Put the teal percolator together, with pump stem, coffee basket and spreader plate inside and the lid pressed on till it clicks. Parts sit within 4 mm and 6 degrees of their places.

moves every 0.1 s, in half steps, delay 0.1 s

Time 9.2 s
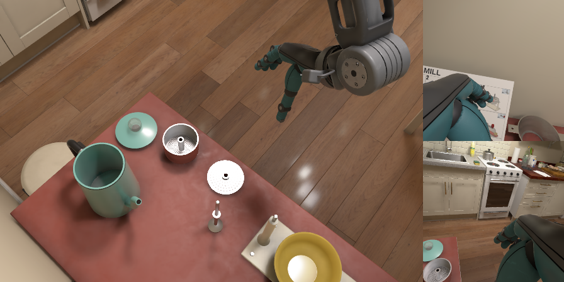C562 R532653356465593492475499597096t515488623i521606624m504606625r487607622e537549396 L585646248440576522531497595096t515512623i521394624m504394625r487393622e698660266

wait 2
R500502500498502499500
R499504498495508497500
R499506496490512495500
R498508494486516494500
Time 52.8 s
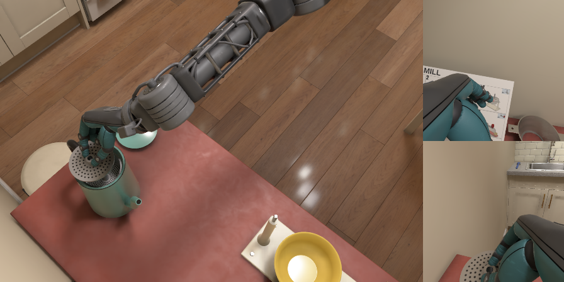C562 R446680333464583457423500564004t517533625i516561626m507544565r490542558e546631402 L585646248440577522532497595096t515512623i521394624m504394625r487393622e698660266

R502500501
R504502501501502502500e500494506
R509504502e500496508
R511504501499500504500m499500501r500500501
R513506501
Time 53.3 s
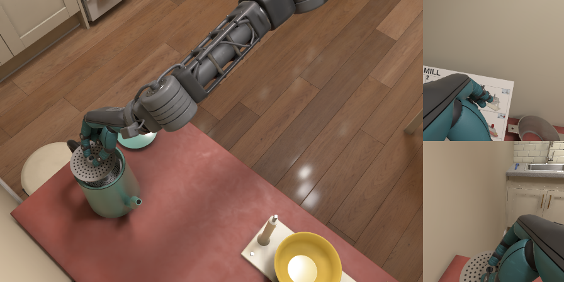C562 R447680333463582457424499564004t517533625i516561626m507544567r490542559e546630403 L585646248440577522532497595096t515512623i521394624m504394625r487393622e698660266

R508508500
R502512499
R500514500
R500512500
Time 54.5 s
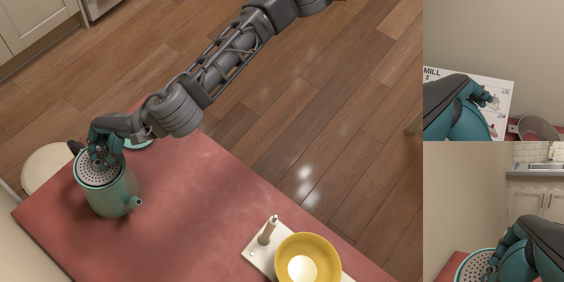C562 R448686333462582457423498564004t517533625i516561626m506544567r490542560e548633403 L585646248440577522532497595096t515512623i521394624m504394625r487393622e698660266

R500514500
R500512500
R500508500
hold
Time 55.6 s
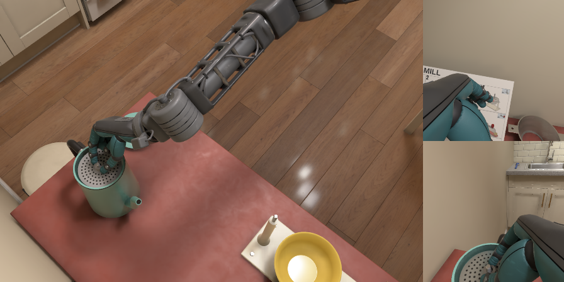C562 R448689333461581457423497564006t518532625i516562626m506544568r490542560e548634402 L585646248440577522532497595096t515512623i521394624m504394625r487393622e698660266

Rt497491499m500499504r500499504
Rt497493499i499506499m500500505r500499504
R501500502t497495500m500499503r500500503
R503494503t498500500m500500503
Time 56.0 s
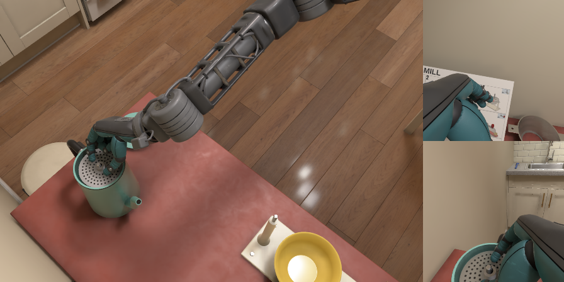C562 R448689333461581457423497564018t516524624i515570625m506543571r490540564e549634402 L585646248440577522532497595096t515512623i521394624m504394625r487393622e698660266

R505486505t500511498i501490498m500500501r500500499
R507474509t502524494i503478494m500500498r500500497
R510466512t504533488i505469488m500500497
R515466516t500497501i499502501m500500501r500500502
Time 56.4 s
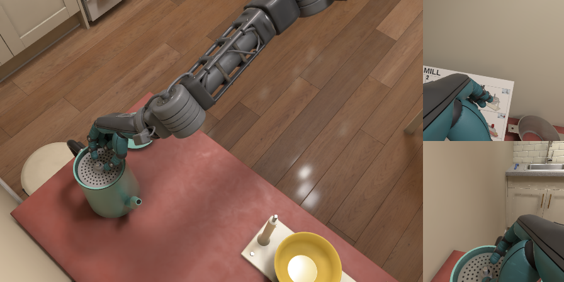C562 R449686334461581457423497564004t515533622i516561623m506543573r490540564e549633404 L585646248440577522532497595096t515512623i521394624m504394625r487393622e698660266

R516470518t499483505i498516505e497472534
R513478515i498515505
R509486510
R505494505
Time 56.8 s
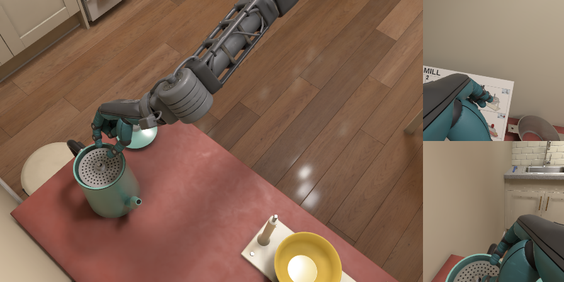C562 R452680337461581457423497564008t516531623i516564624m506543573r490540565e548628411 L585646248440576522532497595096t515512623i521394624m504394625r487393622e698660266

Rm500500501
R500500500
hold
hold
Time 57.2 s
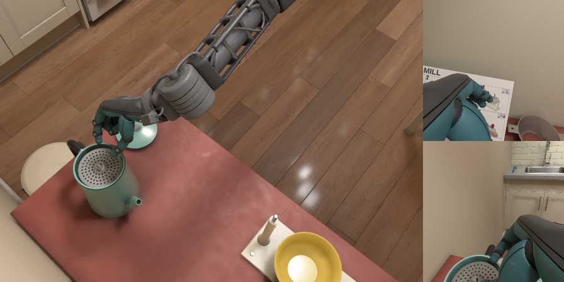C562 R453679338461581457423497564015t515525624i515568625m506543574r490540566e549627412 L585646248440577522532497595096t515512623i521394624m504394625r487393622e698660266

hold
R501496510t500491500i500510500
R504494522
R510502537500502500500t500492500
R514516548498504501500
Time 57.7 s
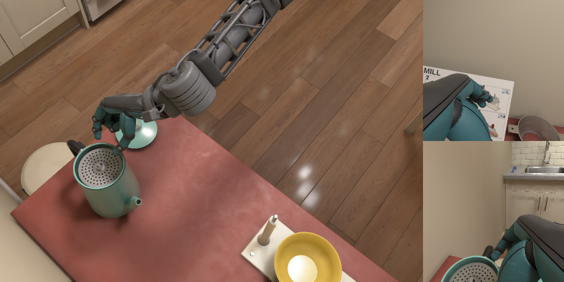C562 R453678340461581457423497564025t515519624i515576626m506543575r490540566e549626414 L585646248440576522532497595096t515512623i521394624m504394625r487393622e698660266

R518532563496506501500
R521542573497508503500e525484545
R523552579497510503500
R523558579495510504500
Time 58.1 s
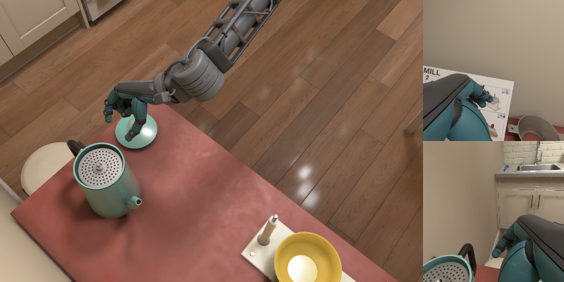C562 R457684353458580457426498568030t515516624i515578625m506543575r490540566e553622423 L585646248440576522532497595096t515512623i521394624m504394625r487393622e698660266

R523564579493512504500
R521564575495512504500e541520521
R517560568496510501500e535518515
R515554558496506501500e532520510
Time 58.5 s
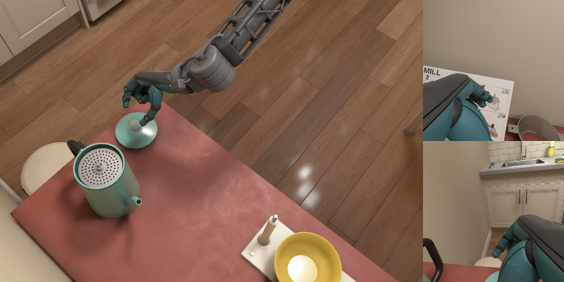C562 R462696368453577457431499573030t515516624i515578625m506543575r490540566e562625429 L585646248440577522532497595096t515512623i521394624m504394625r487393622e698660266

R511550545496504501500e524520504
R504542534499504502500e516518498
R497528518
R495520504500502500500
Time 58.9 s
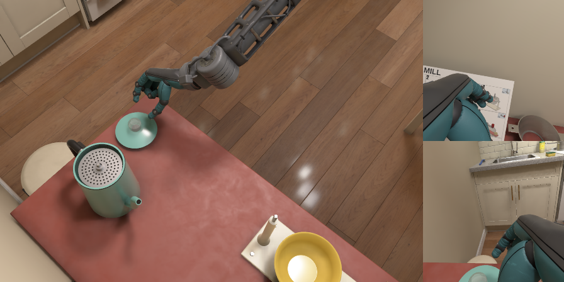C562 R464708381450576457435500576030t515516624i515578625m506543575r490540566e568629430 L585646248440577522532497595096t515512623i521394624m504394625r487393622e698660266

R498512499
hold
hold
hold
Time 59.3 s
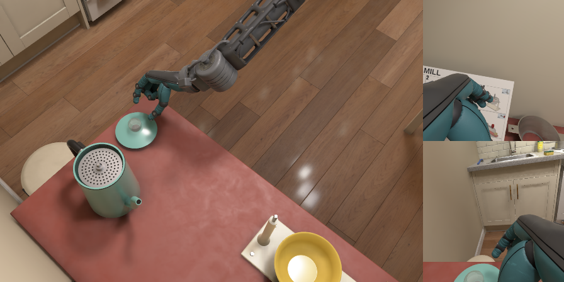C562 R464711381450576458436500576030t515516624i515578625m506543575r490540566e568631429 L585646248440577522532497595096t515512623i521394624m504394625r487393622e698660266

R495508495
R487518489
R482528482
R480532481
